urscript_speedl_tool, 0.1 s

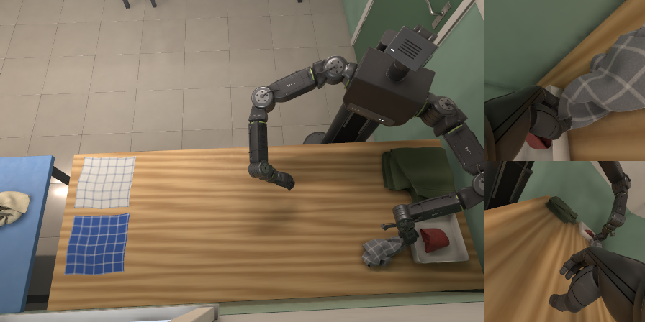R 191 1343 448, 14 99 -2, 98 -14 -13, 35, tips 12 16 105, 18 63 105, 3 63 105, -11 64 102, -23 65 92. L 697 1377 209, 18 96 21, -49 -10 86, 0, tips 13 -40 102, 18 -48 105, 3 -47 104, -10 -44 102, -23 -45 91. Base. Camera 2217, 0 92 38, 100 0 0

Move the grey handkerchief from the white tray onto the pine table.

speedl(in_tool([0.000, 0.000, 0.000, 0.00, 0.00, 0.00]), a=5) # right
rq_move(145) # right
set_thumb([0.000, 0.000, 0.000]) # right
set_index([0.000, 0.000, 0.000]) # right
set_middle([0.000, 0.000, 0.000]) # right
set_ring([0.000, 0.000, 0.000]) # right
set_little([0.000, 0.000, 0.000]) # right
speedl(in_tool([0.010, 0.035, -0.105, 0.13, 0.14, 0.52]), a=5) # left
rq_move(255) # left
set_thumb([0.000, 0.000, 0.000]) # left
set_index([0.000, 0.000, 0.000]) # left
set_middle([0.000, 0.000, 0.000]) # left
set_ring([0.000, 0.000, 0.000]) # left
set_little([0.000, 0.000, 0.000]) # left
set_base([0.000, 0.000, 0.00])
